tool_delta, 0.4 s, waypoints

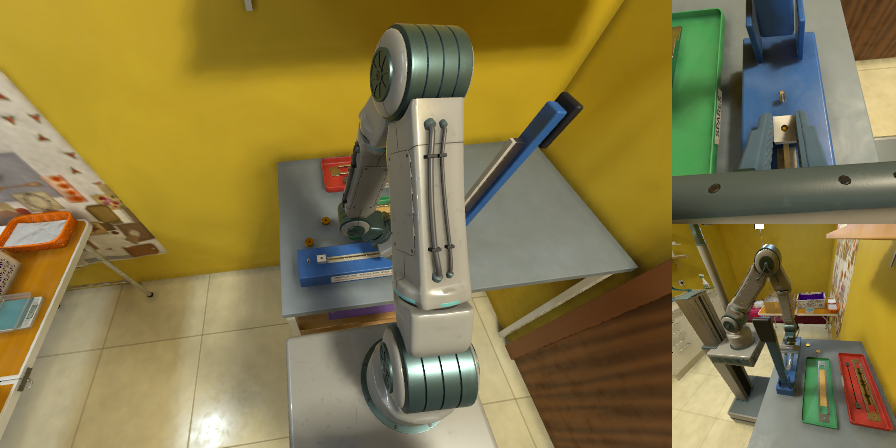R 197 675 414, 70 71 9, 13 0 -99, 19. Base. Head -8 54. Camera 760, 0 81 59, 100 0 0

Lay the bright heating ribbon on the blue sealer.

R497500502500500499492 B500500500 E501498
